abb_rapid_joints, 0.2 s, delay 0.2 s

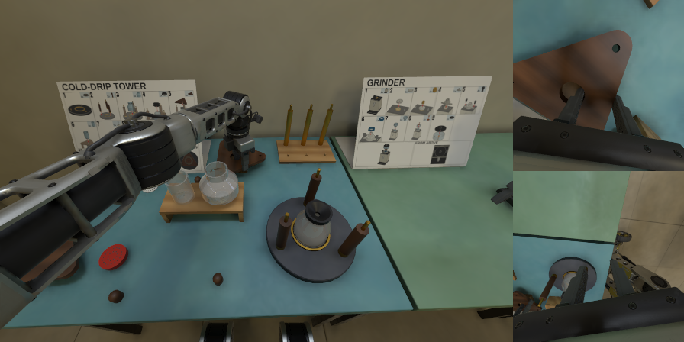R joints 79 99 -63 120 -70 103 93, 278 -396 252, -6 16 -98, -93 -37 0, 38. L joints 77 -7 -85 19 -100 80 -31, 596 54 45, 0 0 -100, -84 -54 0, 47. Torso joints 341. Base. Head 0 46. Camera 121 0 495, 69 0 -72, 0 -100 0
T_ROB_R: MoveAbsJ [79.0,98.8,-63.1,119.8,-70.1,102.5,93.2], vmax, fine, tool0;
T_ROB_R: g_MoveTo 38.0;
T_ROB_L: MoveAbsJ [76.7,-7.3,-85.2,19.3,-100.5,79.6,-30.5], vmax, fine, tool0;
T_ROB_L: g_MoveTo 46.7;
Set_torso [341.3];
Set_base [0.0,0.0,0.0];
Set_head [0.0,46.0];

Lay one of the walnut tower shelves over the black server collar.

T_ROB_R: MoveAbsJ [79.0,98.9,-63.1,119.9,-70.0,102.5,93.2], vmax, fine, tool0;
T_ROB_L: MoveAbsJ [77.9,-5.0,-85.1,24.2,-100.4,81.3,-28.1], vmax, fine, tool0;
T_ROB_L: g_MoveTo 36.8;
Set_head [0.0,46.1];
